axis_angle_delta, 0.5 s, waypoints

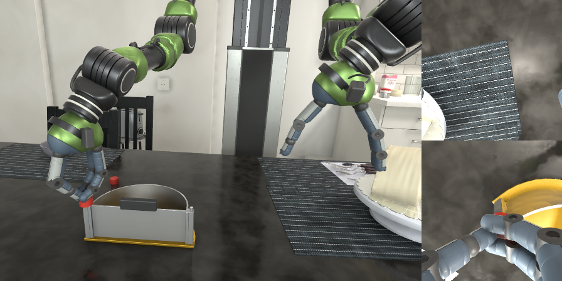R 685 -290 99, 3 -1 -100, -89 46 -3, 0, tips 0 -4 140, 12 -1 141, -12 -1 140. L 616 150 202, 0 0 -100, -14 -99 0, 126, tips 0 75 145, 12 -74 147, -12 -74 147. Base. Camera 1082 17 346, -95 -16 -28, -18 98 4

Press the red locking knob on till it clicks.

right position: -0.7 0.3 0.8; rotation: 0.28 0.96 -0.07 1.9; gripper: 2.4; thumb: 0.0 -2.0 0.5; index: 0.0 2.4 0.6; middle: 0.0 2.4 0.6
left position: 0.2 -0.1 -0.1; rotation: 0.55 0.84 0.00 0.1
base: 0.0 0.0 0.0
